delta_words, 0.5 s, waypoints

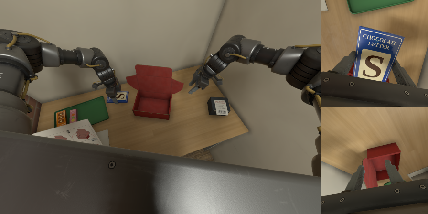R 178 557 445, -37 93 5, -14 0 -99, 50. L -279 651 451, 0 100 0, -1 0 100, 85. Base. Head 8 60. Camera 1567, 0 87 50, 100 0 0

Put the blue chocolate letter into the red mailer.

R right 0 L right 200 down 17 near 19 cw 9 close 2
